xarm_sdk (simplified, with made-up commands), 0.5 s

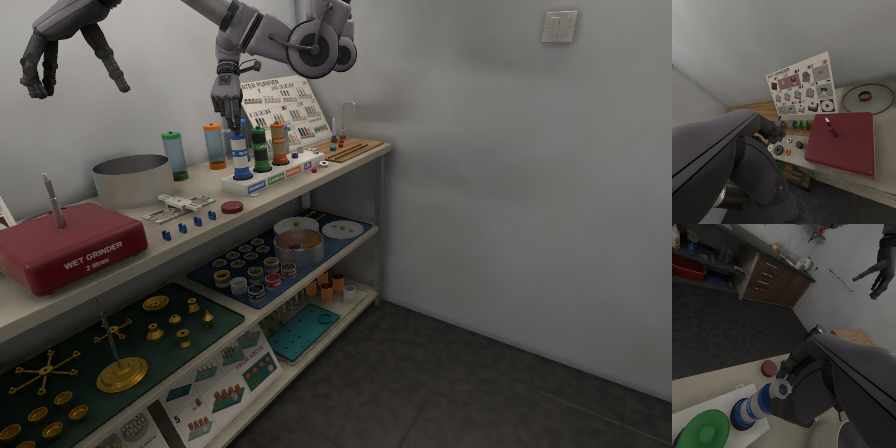R 351 -184 1021, 0 0 -100, 13 99 0, 24, tips 15 29 124, 22 68 126, 5 68 126, -12 43 56, -28 40 51. L 553 285 1184, 0 0 -100, -100 0 0, 96, tips 15 12 123, 26 -105 124, 5 -106 125, -16 -106 122, -40 -102 103. Base. Camera 276 1037 1252, -15 -89 -42, -98 18 -3
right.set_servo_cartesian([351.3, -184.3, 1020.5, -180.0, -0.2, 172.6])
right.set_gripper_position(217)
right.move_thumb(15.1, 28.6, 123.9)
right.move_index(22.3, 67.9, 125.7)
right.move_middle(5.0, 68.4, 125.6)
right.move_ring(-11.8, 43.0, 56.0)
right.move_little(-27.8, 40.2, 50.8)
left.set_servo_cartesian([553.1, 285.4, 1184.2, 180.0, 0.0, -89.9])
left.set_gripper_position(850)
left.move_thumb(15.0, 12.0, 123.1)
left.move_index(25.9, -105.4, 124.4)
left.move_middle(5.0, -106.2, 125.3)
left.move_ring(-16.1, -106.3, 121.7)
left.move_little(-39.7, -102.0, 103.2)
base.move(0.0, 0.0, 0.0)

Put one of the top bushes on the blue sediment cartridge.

right.set_servo_cartesian([351.8, -186.6, 1010.5, -180.0, -0.2, 172.6])
right.set_gripper_position(85)
right.move_thumb(15.5, 35.8, 122.1)
right.move_index(22.3, 65.5, 125.3)
right.move_middle(5.0, 63.0, 124.1)
right.move_ring(-11.7, 43.1, 56.0)
right.move_little(-27.6, 40.3, 50.8)
left.set_servo_cartesian([553.3, 285.3, 1184.1, 180.0, -0.1, -89.9])
base.move(-0.3, 0.0, 0.0)
